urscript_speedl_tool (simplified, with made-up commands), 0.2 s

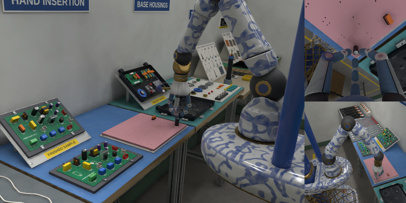R 134 456 1237, -1 100 -1, 27 1 96, 23, tips 0 -19 147, 17 10 147, -16 9 147. Base. Camera 510, 2 31 95, 100 -5 0

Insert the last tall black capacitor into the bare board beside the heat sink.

speedl(in_tool([-0.004, 0.008, 0.014, -0.03, -0.02, -0.03]), a=5)
rq_move(215)
set_thumb([0.000, 0.000, 0.000])
set_index([0.000, 0.000, 0.000])
set_middle([0.000, 0.000, 0.000])
set_base([0.000, 0.000, 0.00])
